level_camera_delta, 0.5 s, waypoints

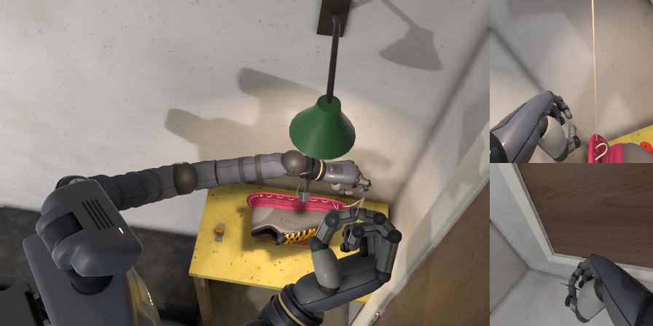R 132 482 266, 2 -70 72, 99 -6 -9, 0, tips 16 39 106, 19 50 108, 6 44 69, -10 41 61, -21 40 55. L 338 1246 724, 55 83 -7, -84 55 2, 5, tips 17 -33 106, 18 -62 108, 6 -43 74, -10 -40 66, -22 -39 59. Base. Camera 1487, 1 83 55, 100 -1 0

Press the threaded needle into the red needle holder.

R496481490502500500500t502504498i500495497m500500500r500500500l500500500 L500500500500500500501t500500500i500501500m500500500l500500500 B500500500
